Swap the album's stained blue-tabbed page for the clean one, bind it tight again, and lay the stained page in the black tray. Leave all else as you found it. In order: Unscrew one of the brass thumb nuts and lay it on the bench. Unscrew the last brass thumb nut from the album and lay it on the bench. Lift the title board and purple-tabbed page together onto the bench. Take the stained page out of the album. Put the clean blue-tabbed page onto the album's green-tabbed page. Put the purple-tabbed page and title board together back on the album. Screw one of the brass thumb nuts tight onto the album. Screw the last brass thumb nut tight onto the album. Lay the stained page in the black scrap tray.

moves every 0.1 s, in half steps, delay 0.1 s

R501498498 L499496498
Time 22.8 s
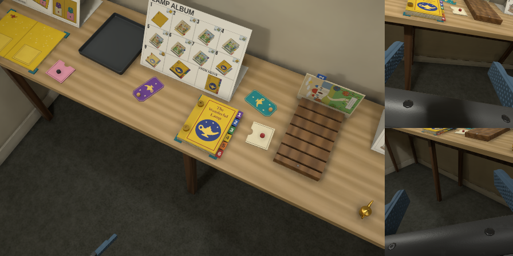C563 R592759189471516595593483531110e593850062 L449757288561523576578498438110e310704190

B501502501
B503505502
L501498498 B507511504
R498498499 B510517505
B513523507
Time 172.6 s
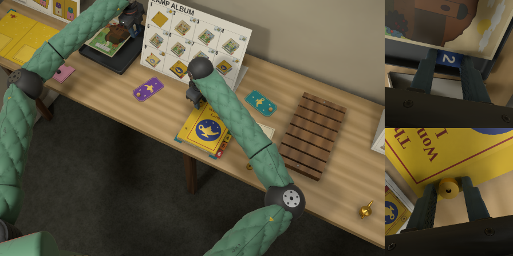C563 R499790428500600500435500424033e559752317 L430784514501600500553500585031e344747422

R501496498500418500500
R501498498500392500500
R501496498500386500500
R501496498500388500500
R501496496502386501500
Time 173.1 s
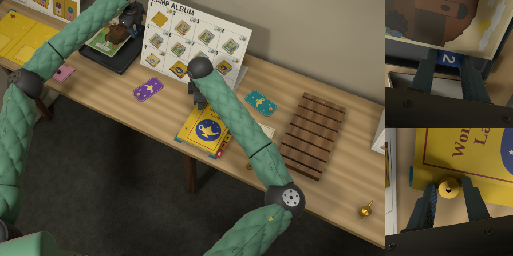C563 R499790428500600500517500401033e559751318 L430784514501600500553500585031e344747422

R501496496502390501500
R501496498500388500500
R501496498500388500500
R501498498500386500500
R501498498502388501500
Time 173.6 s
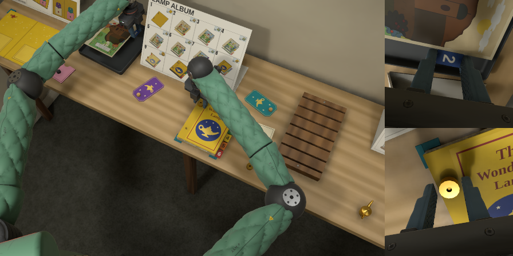C563 R499790428500600500592500462033e559750317 L430784514501600500553500585031e344747422

R499498498502388501500
R501496496500388500500
R501496496500390500500
R501498498500388500500
R501498498500388500500
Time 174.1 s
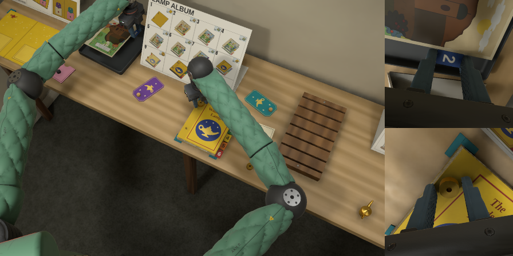C563 R499790428500600500582500557033e559749317 L430784514501600500553500585031e344747422

R501496498500388500500
R501496498499388502500
R501496496499386502500
R499496496502388501500
R499496498502390501500
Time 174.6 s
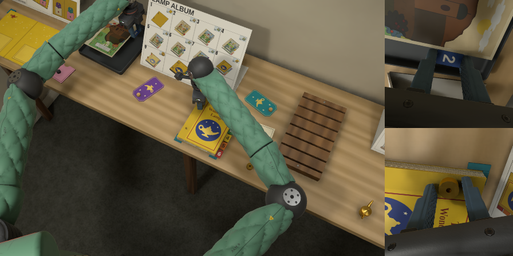C563 R499790428500600500495500600033e560748317 L430784514501600500553500585031e344747422

R501498498500388500500
R501498498500388500500
R501496498500388500500
R501496496500386500500
R501496496500390500500
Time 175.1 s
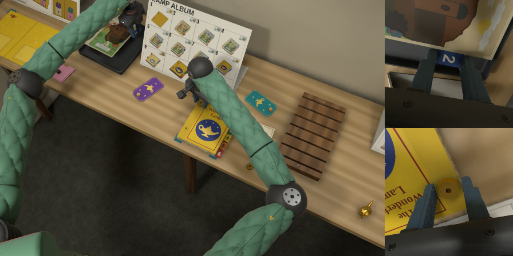C563 R499790428500600500413500549033e559748317 L430784514501600500553500585031e344747422

R501496498502412501483
R501496498500456500500
R501498498500488500500
hold
R501498498500524500500
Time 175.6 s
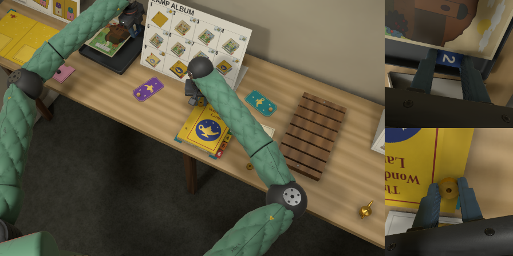C563 R499790428500600500401500511024e560748317 L430784514501600500553500585031e344747422

R501498498500568500500
R501498498500600500490e491506510
R501498498500610500500
R501498496500610500500
R501498496500612500500
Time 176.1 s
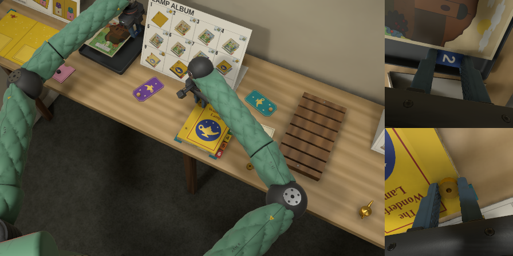C563 R499790428500600500440500580023e560748317 L430784514501600500553500585031e344747422

R501498496500612500500
R499498496500612500500
R499498498500612500500
R499498498500614500500
R501498498498614499500
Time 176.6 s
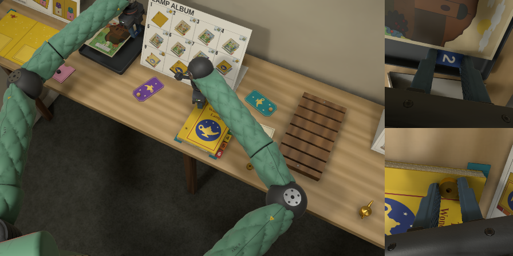C563 R499790428500600500535500594023e560749317 L430784514501600500553500585031e344747422

R501498496498612499500
R501498496500614500500
R501498496500614500500
R501498498500612500500
R501498498500614500500e491504510
